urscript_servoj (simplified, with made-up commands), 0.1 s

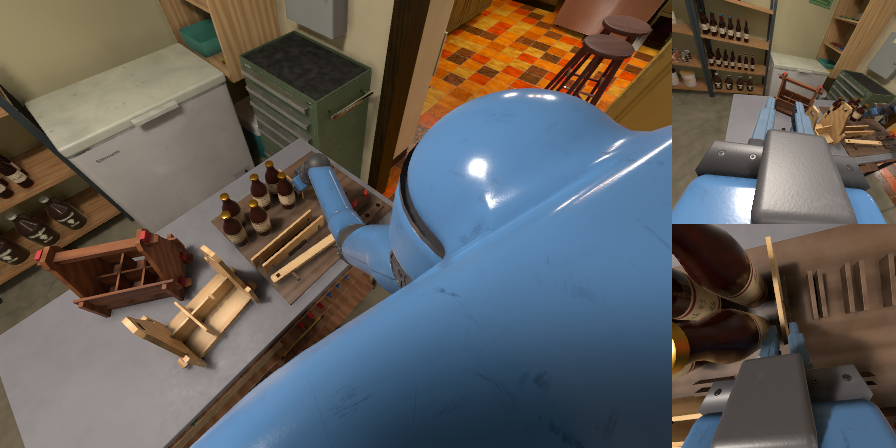R joints 27 26 62 15 -61 -31, 644 -442 75, 50 0 -87, 0 -100 0, 17. L joints 96 -6 143 100 -109 -40, 270 403 445, 96 -24 -13, -24 -97 5, 26. Torso joints 826. Base. Camera 78 -50 878, 37 -39 -84, -72 -69 0
right: servoj([0.4634, 0.4461, 1.0827, 0.2553, -1.0646, -0.5333])
right: rq_move(210)
left: servoj([1.6733, -0.1034, 2.4993, 1.7428, -1.9000, -0.6902])
left: rq_move(184)
set_torso([0.826])
set_base([0.000, 0.000, 0.0000])

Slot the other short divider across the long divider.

right: rq_move(255)
set_base([0.000, 0.000, 0.0001])
